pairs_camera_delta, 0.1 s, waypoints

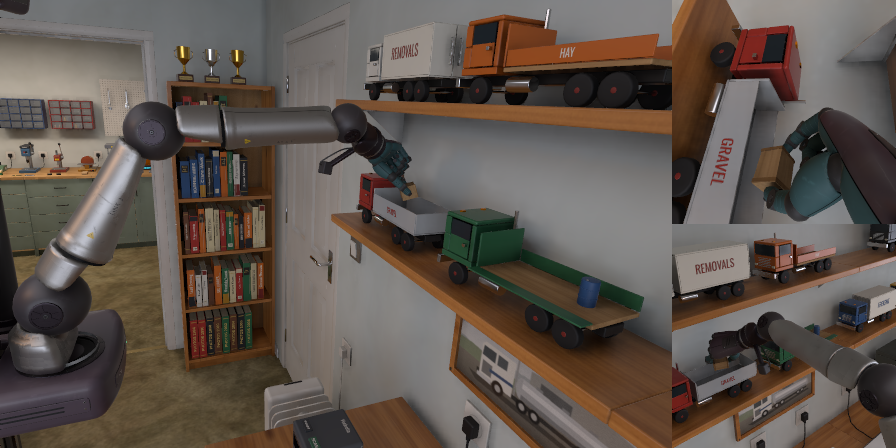R 161 -86 982, 68 69 23, 7 -37 93, 26, tips 15 18 124, 15 73 125, 6 45 62, -10 43 56, -22 42 51. Camera 1716, 4 -96 -28

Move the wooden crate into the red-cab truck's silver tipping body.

position x=+21 y=+17 z=+12 rotation rx=+1.7 ry=-1.9 rz=+7.0 grip=-15 thumb thumb_x=+0 thumb_y=+12 thumb_z=-2 index index_x=+1 index_y=-11 index_z=-2 middle middle_x=+0 middle_y=-1 middle_z=+1 ring ring_x=+0 ring_y=+0 ring_z=+0 little little_x=+0 little_y=+0 little_z=+0
